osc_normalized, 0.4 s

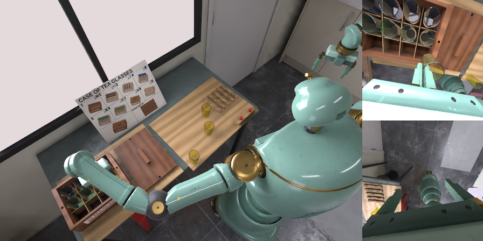R 340 -361 317, 1 0 -100, -74 -67 -1, 110. L 261 737 209, 2 -7 -100, 33 -94 8, 5. Base. Camera -94 494 1066, 50 -14 -85, -35 -94 -5

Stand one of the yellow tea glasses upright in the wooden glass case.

[0.000, 0.000, 0.000, 0.000, 0.000, 0.000, -1.00, -0.044, 0.058, -0.050, 0.003, -0.008, -0.001, 0.99, 0.000, 0.000, 0.000]
